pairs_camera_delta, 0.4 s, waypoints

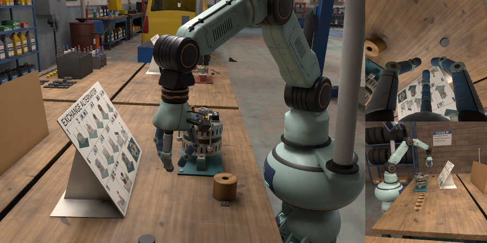R -23 94 816, -4 94 33, -96 5 -26, 24, tips 0 -20 146, 18 10 146, -17 10 146. Base. Camera 536, 3 -95 -32

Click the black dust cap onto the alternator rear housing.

position x=-5 y=+9 z=-2 rotation rx=-0.2 ry=-0.6 rz=-0.4 grip=+8 thumb thumb_x=+0 thumb_y=-6 thumb_z=+0 index index_x=+5 index_y=+3 index_z=+0 middle middle_x=-5 middle_y=+3 middle_z=+0
